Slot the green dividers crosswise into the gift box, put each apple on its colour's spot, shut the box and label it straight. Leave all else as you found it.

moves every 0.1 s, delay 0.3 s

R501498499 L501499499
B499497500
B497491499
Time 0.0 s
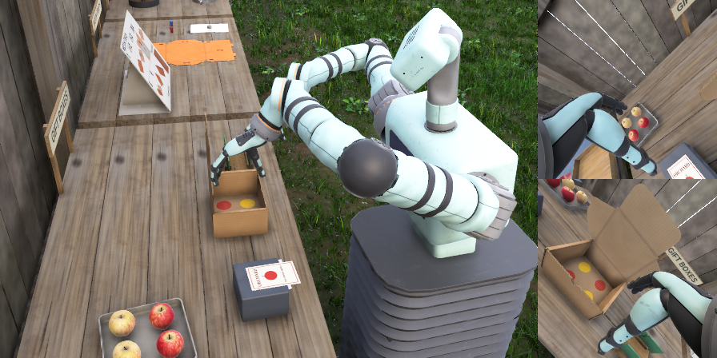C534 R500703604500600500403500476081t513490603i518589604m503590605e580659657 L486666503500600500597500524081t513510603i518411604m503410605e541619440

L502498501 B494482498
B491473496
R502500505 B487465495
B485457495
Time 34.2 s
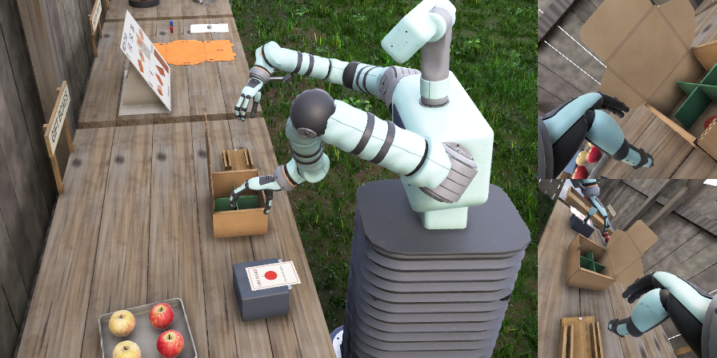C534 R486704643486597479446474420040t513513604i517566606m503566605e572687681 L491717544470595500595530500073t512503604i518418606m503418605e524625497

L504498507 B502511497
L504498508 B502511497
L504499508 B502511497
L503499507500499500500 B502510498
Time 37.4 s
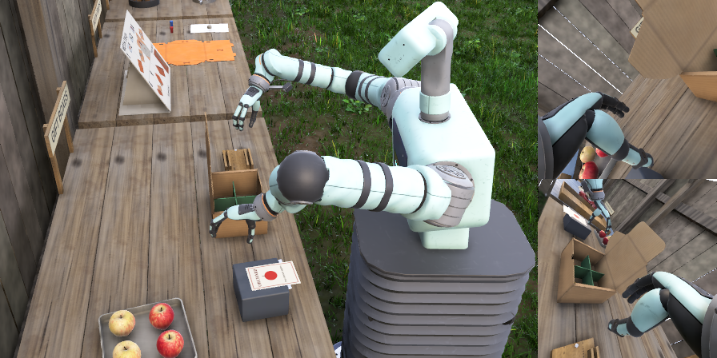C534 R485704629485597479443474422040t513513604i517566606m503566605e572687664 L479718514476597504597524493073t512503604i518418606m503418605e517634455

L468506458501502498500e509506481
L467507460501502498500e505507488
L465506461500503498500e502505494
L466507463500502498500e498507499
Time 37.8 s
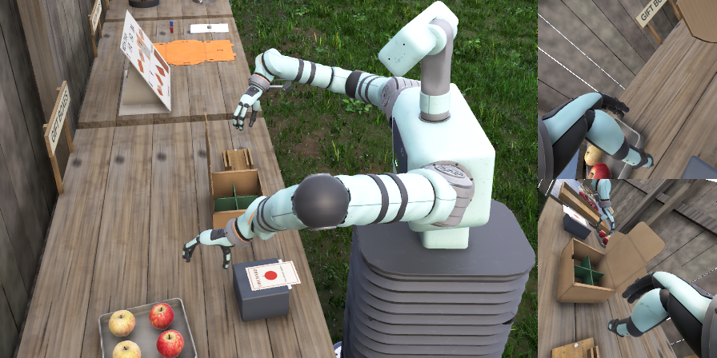C534 R485704629485597479443474422040t513513604i517566606m503566605e572687664 L464721493480598506597521488073t512503604i518418606m503418605e525636437

L471505469501501499500e495506503
L478504477501501499500
L489501487500501500500
L498499496
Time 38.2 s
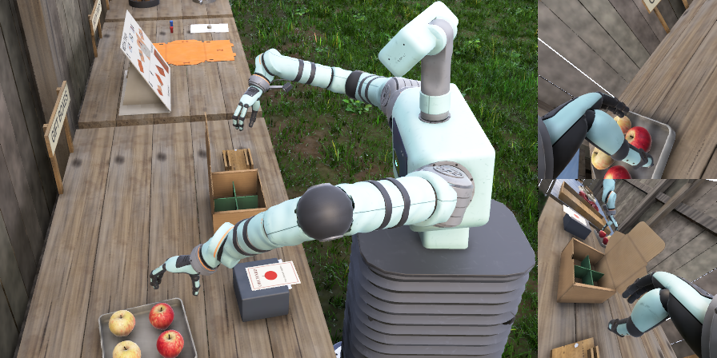C534 R485704629485597479443474422040t513513604i517566606m503566605e572687664 L450724478483598507597518485073t512503604i518418606m503418605e525638436

hold
L501498500
L500500500
L499507499
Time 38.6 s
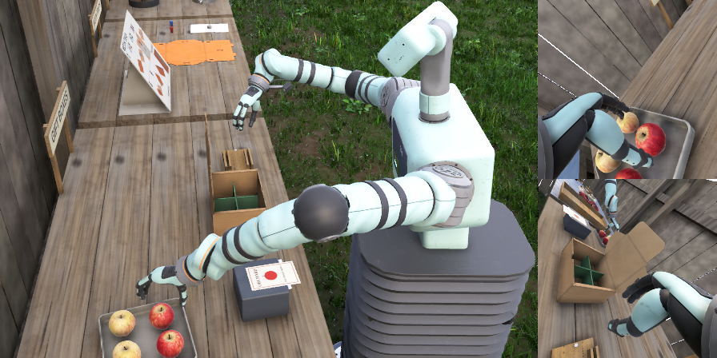C534 R485704629485597479443474422040t513513604i517566606m503566605e572687664 L445726473484598507597517484073t512503604i518418606m503418605e524639437

L497514499t500496500i500502500m500503500
L496519499t500494500i500504500m500505500
L496520499t500494500i500504500m500505500
L497519500t500494500i500504500m500505500
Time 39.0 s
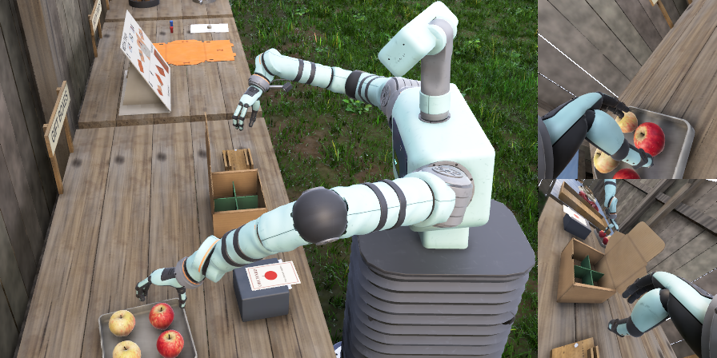C534 R485704629485597479443474422040t513513604i517566606m503566605e572687664 L445728473484598507597517484073t512503604i518418606m503418605e524640437

L499517501t500494500i500504500m500505500
L500509500t500494500i500504500m500505500
Lt500495500i500504500m500505500
Lt500495500i500504500m500499500
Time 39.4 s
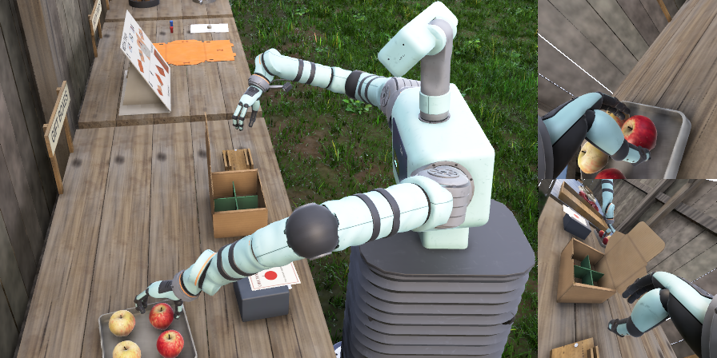C534 R485704629485597479443474422040t513513604i517566606m503566605e572687664 L443737474484598507597517484061t512496604i518423606m504424605e521649438

Lt501500500i500504500
Lt500496500i500501500m500502500
Lt501492500i499504500m500504500
Lt501487499i499506500m500505499
hold
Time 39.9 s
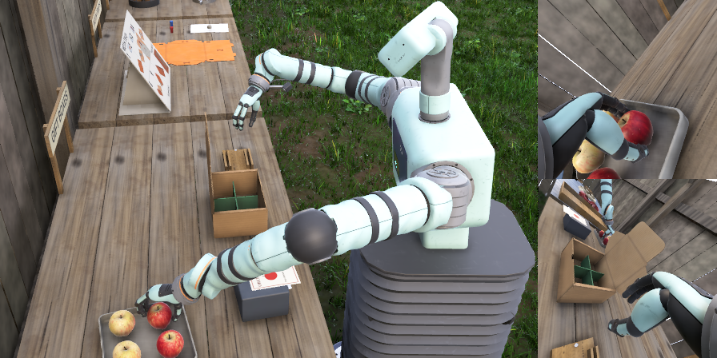C534 R485704629485597479443474422040t513513604i517566606m503566605e572687664 L442739474483598507597518484055t513493604i518426605m504426605e521652438

L501496500t500488499i500508500m500505499
L502484500
L505471503
L514468514500502500500
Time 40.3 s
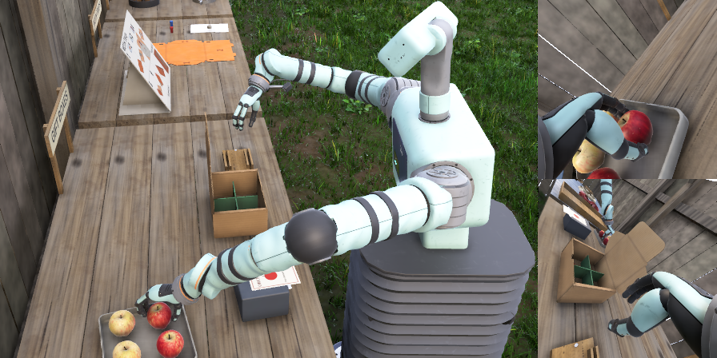C534 R485704629485597479443474422040t513513604i517566606m503566605e572687664 L442739474484598507597517484052t513491604i518426605m503427605e521651438

L524471527500505500500e504474504
L531478534500507500500e504478503
L533484538500507500500
L534487538500507499500
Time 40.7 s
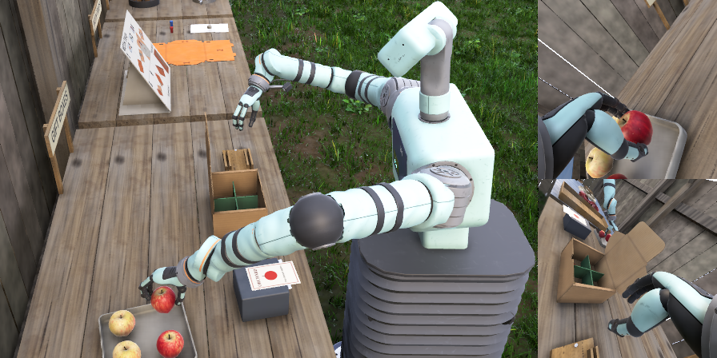C534 R485704629485597479443474422040t513513604i517566606m503566605e572687664 L446728478483598508597518482052t512491604i518427605m503427605e523643437

L534488538501507499500
L534487539501508500500
L534488540500508500500e496489514
L532488541500507500500e493489521
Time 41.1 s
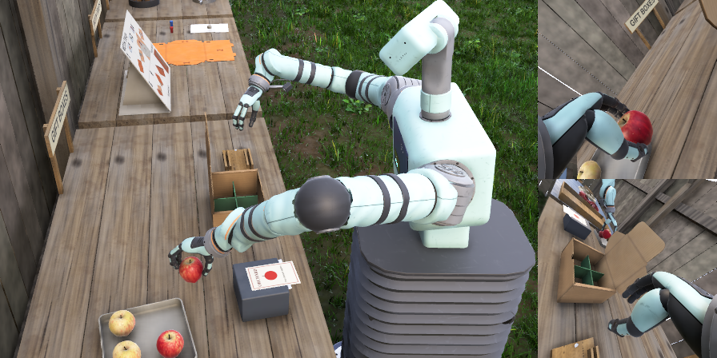C534 R485704629485597479443474422040t513513604i517566606m503566605e572687664 L461721495484598509594518472052t512491604i518427605m503427605e525635438

L530489541500507499500e492492523
L528490543500508499500e491494525
L525491545501509500500e490496530
L522493545501510500500e490497534
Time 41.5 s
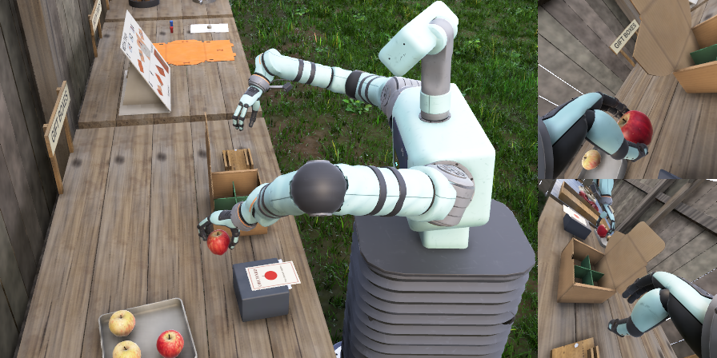C534 R485704629485597479443474422040t513513604i517566606m503566605e572687664 L477716516486598511590517460052t512491604i518427605m503427605e522630446

L520494547500511500500e491497535
L517495549500513500500e492499536
L513498549501513500500e493502537
L508498550501513500500e495502539
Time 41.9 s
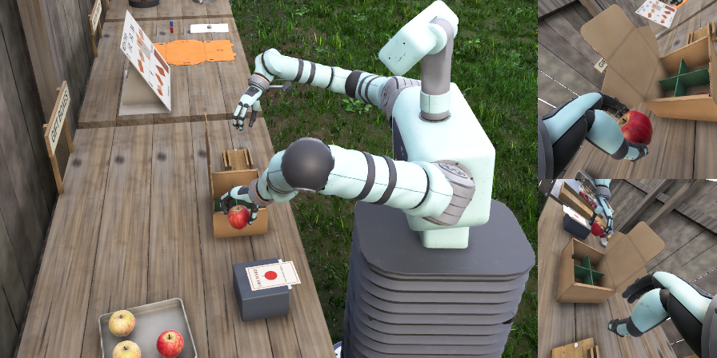C534 R485704629485597479443474422040t513513604i517566606m503566605e572687664 L485713534487598513584518449052t512491604i518427605m503427605e519628456

L505500549501513500500e496507541
L503501542501512500500
L501500532501509500500
L500499517501505500500
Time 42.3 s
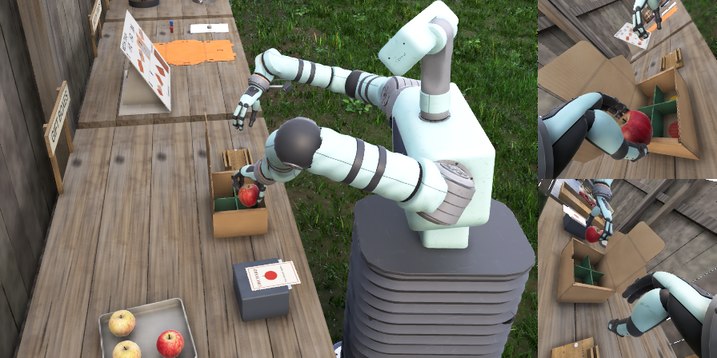C534 R485704629485597479443474422040t513513604i517566606m503566605e572687664 L490713557491598515572517433052t512491604i518427605m503427605e516628474

hold
hold
hold
L501498499500500501500
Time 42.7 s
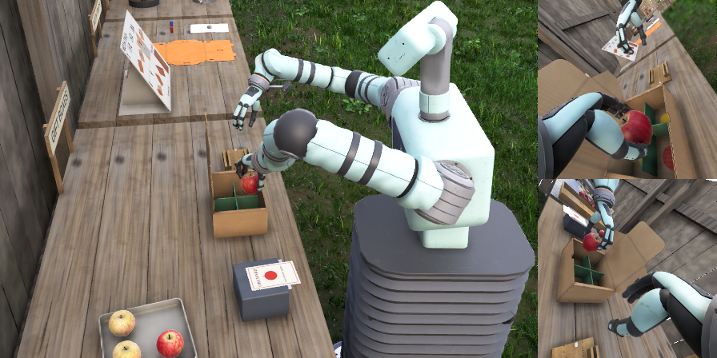C534 R485704629485597479443474422040t513513604i517566606m503566605e572687664 L491714569493598516565517426052t512491604i518427605m503427605e516630486

hold
L501505499
L501516499
L500526499
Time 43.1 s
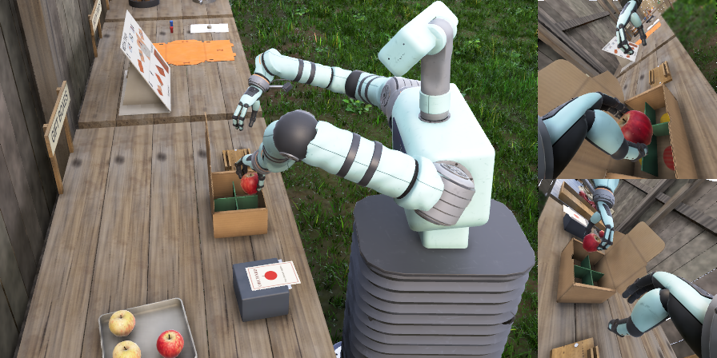C534 R485704629485597479443474422040t513513604i517566606m503566605e572687664 L491714569492598516564518426052t512491604i518427605m503427605e516630485

L500532498e491533501
L501533498e493532503
L501530499
L502525499
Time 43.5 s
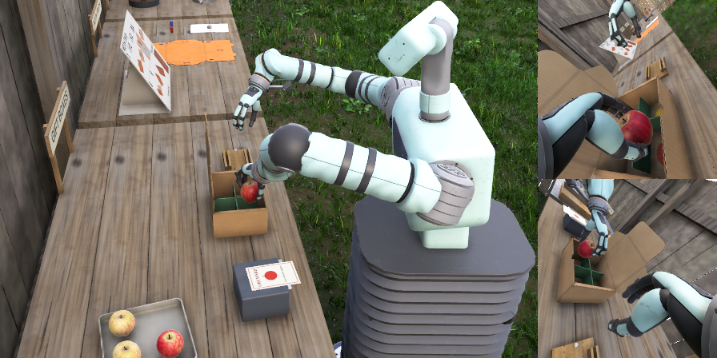C534 R485704629485597479443474422040t513513604i517566606m503566605e572687664 L490723569492598516564518426052t512491604i518427605m503427605e513637485

L502518499
L501511499t500494500i500504500m500502500
L501505499t500499500i500500501m500501500
L501501499t500501500i500499500m500499500
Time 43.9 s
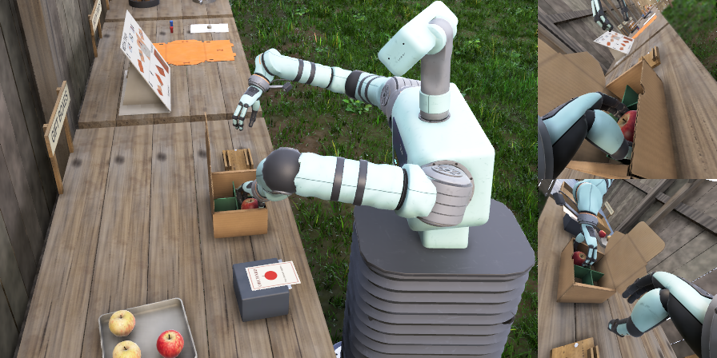C534 R485704629485597479443474422040t513513604i517566606m503566605e572687664 L491737569492598516564518426052t512491604i518427605m503427605e511653486

Lt500501500i500498500m500498500
Lt500502500i500498500m500497500
Lt500502500i500498500
hold
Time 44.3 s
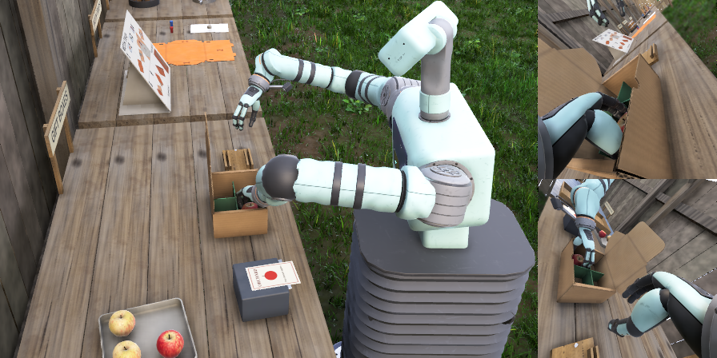C534 R485704629485597479443474422040t513513604i517566606m503566605e572687664 L490739569492598517564518426055t512493604i518425606m503426605e511655485

Lt500503500m500501500
Li500502500m500501500
L501498498
Li500501500
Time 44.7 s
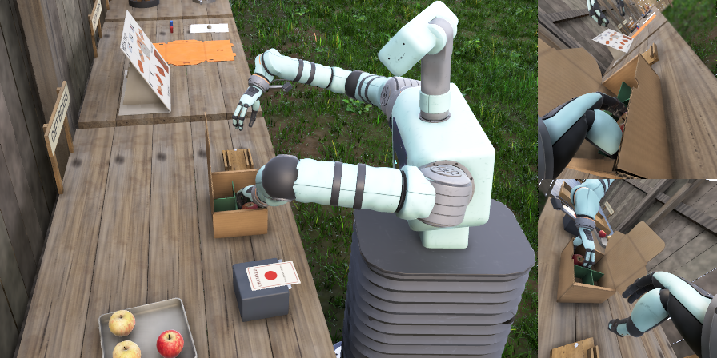C534 R485704629485597479443474422040t513513604i517566606m503566605e572687664 L490739569492598516564518426059t512495604i518423606m503424605e511655485

hold
hold
L501484499
L501469498t500503500i500497499m500497500
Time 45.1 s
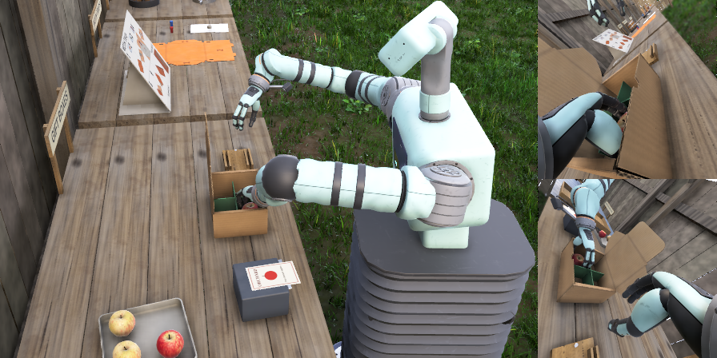C534 R485704629485597479443474422040t513513604i517566606m503566605e572687664 L490739569492598516564518426059t512497604i518425606m503425605e511655485

L501458494t500507500i500493499m500493500e506459498
L501455487500499500500i500494500
L499467471499496500500
L498482455499494501500
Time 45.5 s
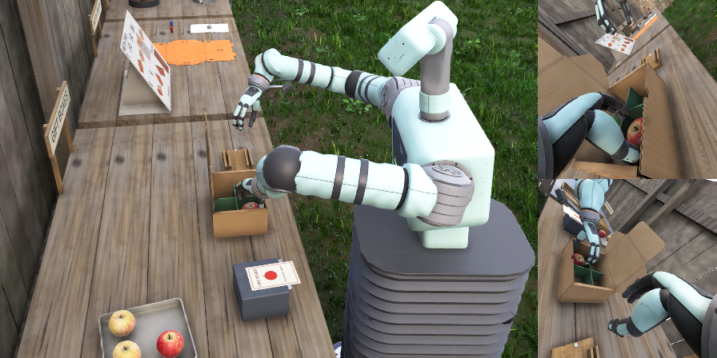C534 R485704629485597479443474422040t513513604i517566606m503566605e572687664 L490731568492598517564518426062t512498604i518423605m503424605e511649484

L497489448500493501500e504491458
L497492447500493501500e508491459
L497493448499493501500
L496494448498493500500
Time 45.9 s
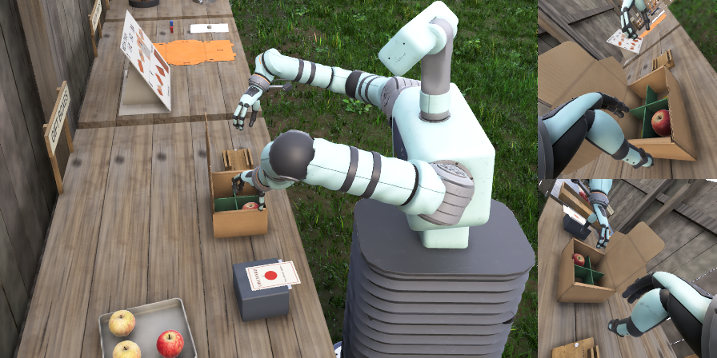C534 R485704629485597479443474422040t513513604i517566606m503566605e572687664 L489718554490598515569518430073t512504604i518418606m503418605e514635474

L492496448499494501500
L490498448499494501500e516500463
L487500448499495500500e518498466
L485501450499495500500e518499469
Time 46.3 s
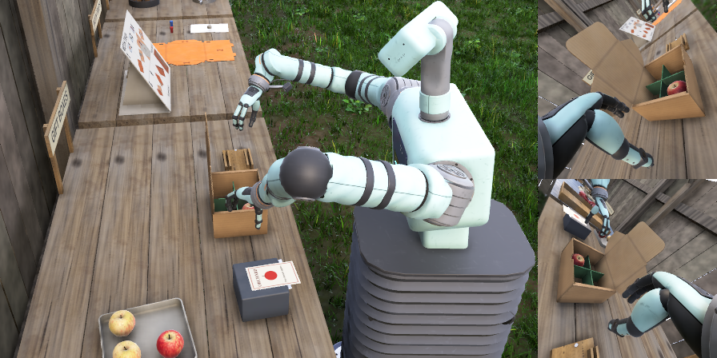C534 R485704629485597479443474422040t513513604i517566606m503566605e572687664 L486716528486598513576519438073t512504604i518418606m503418605e520632449

L484503451499494501500e517503472
L483504451499493501500e516504476
L481504451499493501500e515505479
L480504452499493501500e513504483
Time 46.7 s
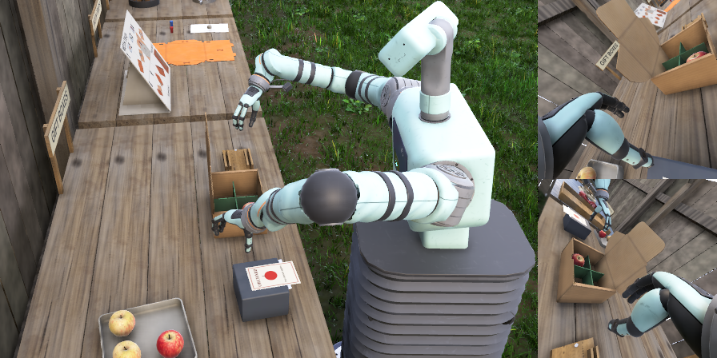C534 R485704629485597479443474422040t513513604i517566606m503566605e572687664 L480716506485598511581519445073t512504604i518418606m503418605e529632434

L480505453499493501500e511507485
L479506454499494502500e509508487
L478507454499494502500
L477507454499494501500
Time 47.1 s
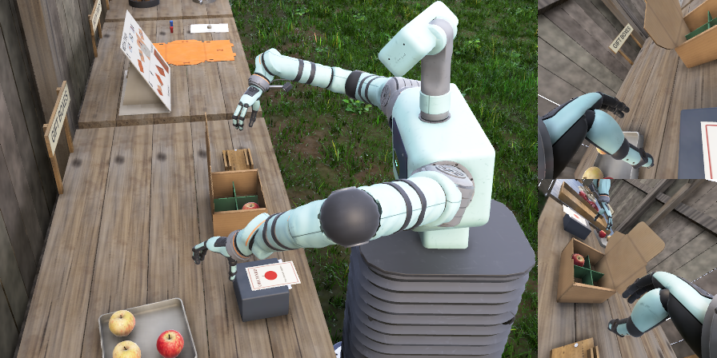C534 R485704629485597479443474422040t513513604i517566606m503566605e572687664 L472719487483598509586519452073t512504604i518418606m503418605e534633427

L477507455499494501500
L478507457500494501500
L481506464500495501500
L486504472499496501500
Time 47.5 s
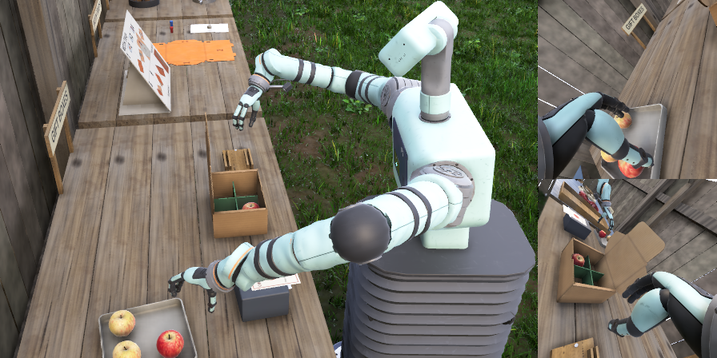C534 R485704629485597479443474422040t513513604i517566606m503566605e572687664 L460723464480598506590520461073t512504604i518418606m503418605e538638422

L493501485
L498499496
hold
hold
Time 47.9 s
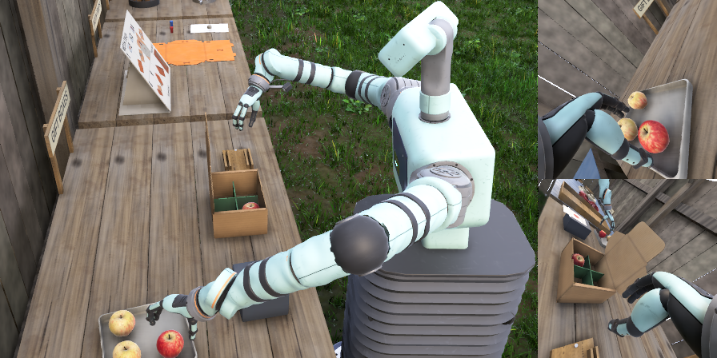C534 R485704629485597479443474422040t513513604i517566606m503566605e572687664 L453725452479598505592521466073t512504604i518418606m503418605e537641421

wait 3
L501499500
hold
hold
L500506503
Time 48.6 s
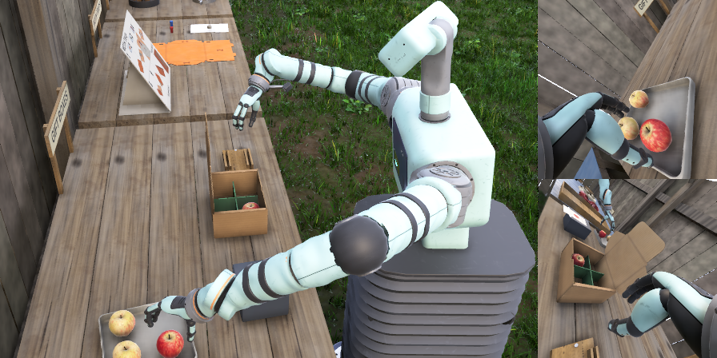C534 R485704629485597479443474422040t513513604i517566606m503566605e572687664 L453726452479598504592521466073t512504604i518418606m503418605e537642421

L498514506t500497500i500502500m500503500
L496519505t500495500i500504500m500505500
L496520504t500495500m500505500
L497519503t500495500i500504500m500505500
L497516501t500495500i500504500m500505500
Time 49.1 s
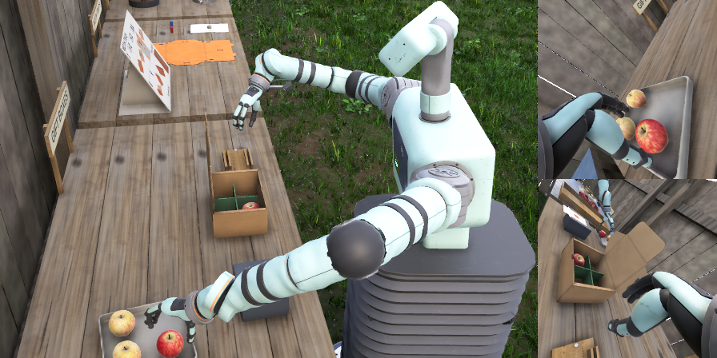C534 R485704629485597479443474422040t513513604i517566606m503566605e572687664 L452729453479598504592521466072t512503604i518419606m503418605e536645421

L499509500t500495500i500504500m500505500
L501502500t500495500i500504500m500505500
Lt500495500i500504500m500505500
Lt501500500i500504500m501500500
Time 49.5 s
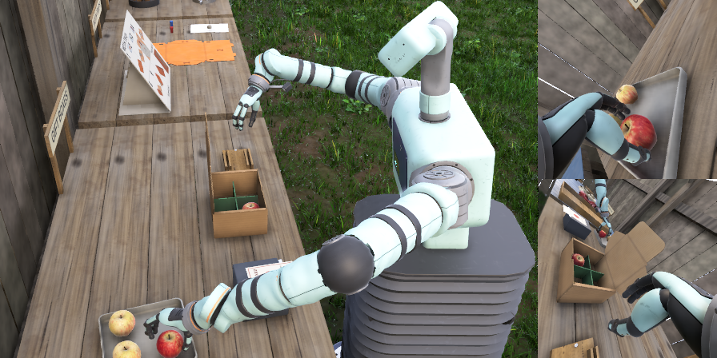C534 R485704629485597479443474422040t513513604i517566606m503566605e572687664 L450739454479598504592521466059t512496604i518424606m503426605e533654422

Lt500499500i499500500m501500500
Lt500494500i500502500m500501500
Lt500489500i500504500m500504500
Lt500488500i500506500
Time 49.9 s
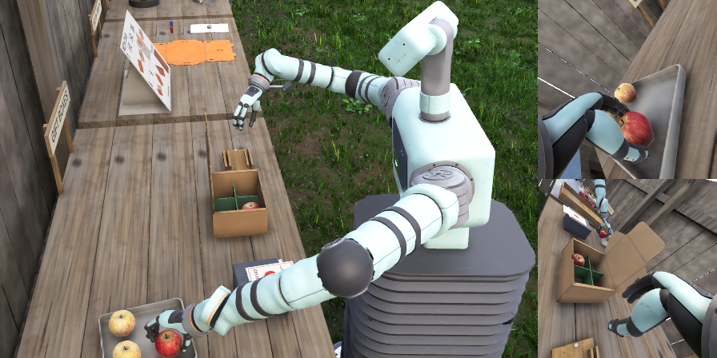C534 R485704629485597479443474422040t513513604i517566606m503566605e572687664 L450739454479598504592521466054t513494604i518427606m503428605e533655422

L501496500
L501484501t500489499i499507499m500505499
L504470504i499507500m500506499
L513466516500502500500
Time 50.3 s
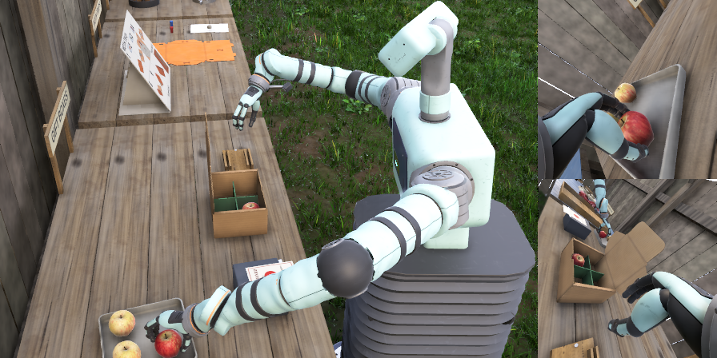C534 R485704629485597479443474422040t513513604i517566606m503566605e572687664 L450739454479598504592521466053t513492605i518427606m504428605e533654422

L523469528500504500500
L528476536500505500500e505477503
L531482540500505500500e502481505
L531484541500505500500
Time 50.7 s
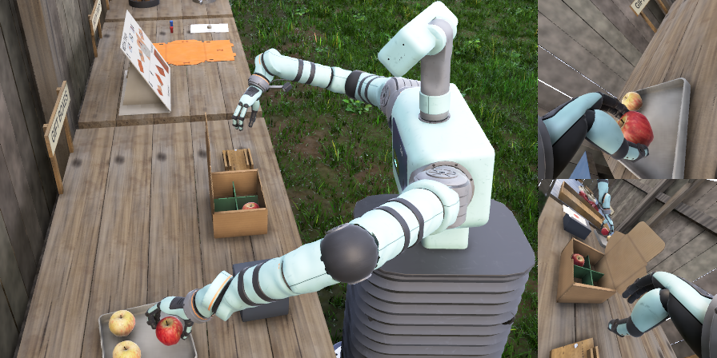C534 R485704629485597479443474422040t513513604i517566606m503566605e572687664 L452729458479598504591521465052t512493604i518428605m503428605e535645422

L531484542501505499500
L531485542501505499500
L531485542500506500500
L528487544500506500500e489488517
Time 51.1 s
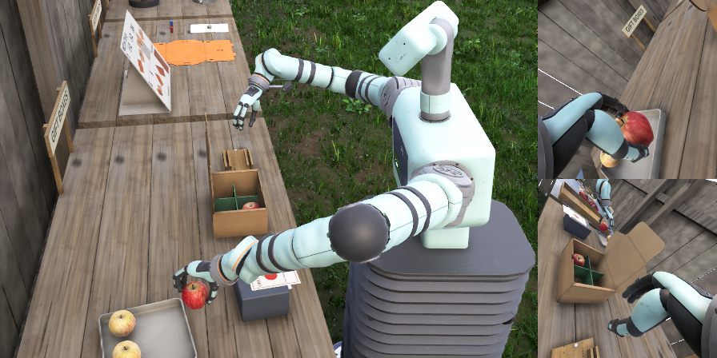C534 R485704629485597479443474422040t513513604i517566606m503566605e572687664 L467719477479598506588522457052t512493604i517428606m503428605e537635423

L524487546501505499500
L518489548500505499500
L514490550500505500500
L511493551501505500500e477496539
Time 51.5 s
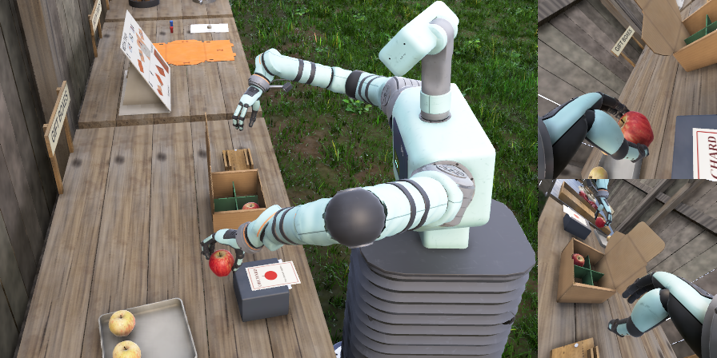C534 R485704629485597479443474422040t513513604i517566606m503566605e572687664 L478714494479598507585522451052t512493604i517428606m503428605e535631427

L507494552501506500500e478496543
L502495551500506500500e481497543
L499497551500506500500e483501544
L496498551501507500500e486503545
